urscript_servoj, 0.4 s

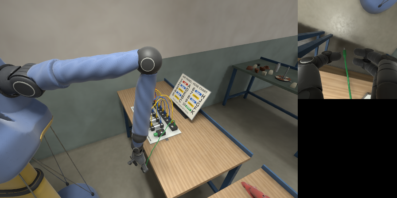R joints 8 103 -104 116 9 -13 46, 33 -719 845, 6 -1 -100, 78 63 4, 30, tips 0 -27 158, 15 26 160, -15 26 161. Torso joints 927. Base. Camera -569 -799 1847, 82 0 -57, -1 -100 -2
servoj([0.1417, 1.8061, -1.8157, 2.0266, 0.1596, -0.2324, 0.8003])
rq_move(204)
set_thumb([0.000, -0.027, 0.158])
set_index([0.015, 0.026, 0.160])
set_middle([-0.015, 0.026, 0.161])
set_torso([0.927])
set_base([0.000, 0.000, 0.0000])

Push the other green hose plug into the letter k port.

servoj([0.1342, 1.7073, -1.8553, 1.9244, 0.2645, -0.2350, 0.8274])
rq_move(205)
